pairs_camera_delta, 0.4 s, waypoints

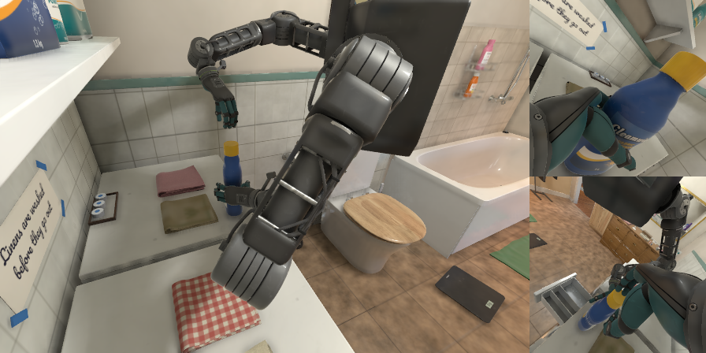R -132 -188 822, -2 85 52, 65 41 -64, 64, tips 15 7 125, 21 86 125, 4 86 125, -13 86 122. L -114 29 876, -24 -25 94, 97 -11 22, 91, tips 15 6 124, 21 -100 126, 4 -99 125, -13 -100 122. Base. Camera 1439, 3 -86 -52

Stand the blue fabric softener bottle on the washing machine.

R: position x=+0 y=+0 z=+0 rotation rx=+0.1 ry=+0.0 rz=+0.1 thumb thumb_x=+0 thumb_y=+0 thumb_z=+0 index index_x=+1 index_y=+1 index_z=+0 middle middle_x=+0 middle_y=+1 middle_z=+0 ring ring_x=+0 ring_y=+0 ring_z=+0 | L: position x=+12 y=+12 z=-45 grip=-1 thumb thumb_x=+0 thumb_y=+0 thumb_z=+0 index index_x=+0 index_y=+0 index_z=+0 middle middle_x=+0 middle_y=-1 middle_z=+1 ring ring_x=+0 ring_y=+1 ring_z=+0 | base forward=+0 left=+0 turn_left=+0.0
